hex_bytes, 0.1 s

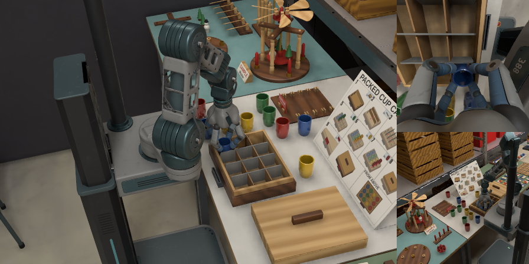R 9 1064 1261, -1 100 2, -86 -2 50, 45, tips 0 -32 157, 32 0 157, 0 32 158, -32 0 158. Base. Camera 1142, -5 63 78, 100 7 0

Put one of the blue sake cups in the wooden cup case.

7F37F979B8008008009A68007CD8008318008018008317FC7D2800801800800800
